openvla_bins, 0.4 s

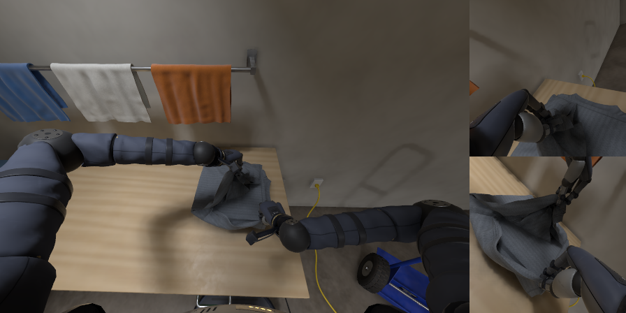R 109 241 600, -2 64 77, -19 -76 62, 0, tips 16 40 126, 21 53 126, 6 49 125, -12 47 122, -27 49 110. L 11 62 646, 17 68 71, -58 65 -49, 0, tips 14 -39 125, 19 -55 127, 4 -53 125, -13 -47 122, -28 -49 109. Base. Head 0 46. Camera 1494, 0 -70 -72

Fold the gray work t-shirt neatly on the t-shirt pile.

129 111 130 133 118 120 0 128 128 128 128 128 128 128 128 128 128 128 128 128 128 128 128 128 128 128 128 128 0 128 128 128 128 128 128 128 128 128 128 128 128 128 128 128 128 128 128 128 128
